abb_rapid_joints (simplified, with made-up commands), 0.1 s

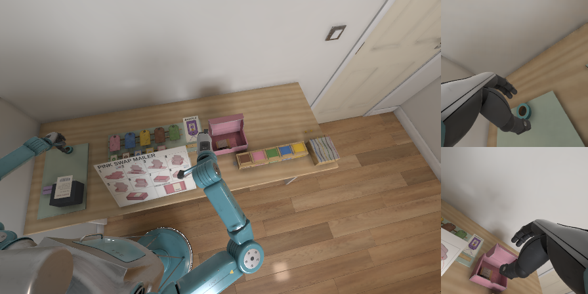R joints 74 46 -48 107 56 -72 30, 570 -196 415, 29 11 -95, 89 33 31, 55, tips 15 12 124, 21 82 125, 4 82 126. L joints 44 74 -62 79 44 -49 71, 461 601 108, -1 0 -100, -68 -73 1, 64, tips 15 -7 124, 21 -86 126, 4 -86 125. Torso joints 407. Base. Camera 266 -344 1151, 40 11 -91, 31 -95 2
T_ROB_R: MoveAbsJ [74.4,46.4,-48.3,106.6,55.8,-72.4,30.3], v10, fine, tool0;
T_ROB_R: g_MoveTo 55.3;
T_ROB_R: Set_thumb [14.9,11.8,124.4];
T_ROB_R: Set_index [20.9,81.8,125.2];
T_ROB_R: Set_middle [3.9,82.5,125.6];
T_ROB_L: MoveAbsJ [44.0,73.8,-62.3,78.8,43.7,-49.0,70.6], v10, fine, tool0;
T_ROB_L: g_MoveTo 64.1;
T_ROB_L: Set_thumb [14.8,-7.2,124.4];
T_ROB_L: Set_index [21.2,-86.4,125.6];
T_ROB_L: Set_middle [3.8,-86.3,125.2];
Set_torso [407.3];
Set_base [0.0,0.0,0.0];

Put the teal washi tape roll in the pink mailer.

T_ROB_R: g_MoveTo 55.9;
T_ROB_R: Set_thumb [14.7,11.4,124.7];
T_ROB_R: Set_index [21.3,81.6,125.1];
T_ROB_R: Set_middle [3.9,82.7,125.6];
T_ROB_L: MoveAbsJ [44.8,70.1,-66.7,67.3,45.1,-41.4,69.4], v500, fine, tool0;
T_ROB_L: g_MoveTo 64.0;
T_ROB_L: Set_thumb [14.9,-7.3,124.4];
T_ROB_L: Set_index [21.1,-86.3,125.6];
T_ROB_L: Set_middle [3.7,-85.6,125.2];
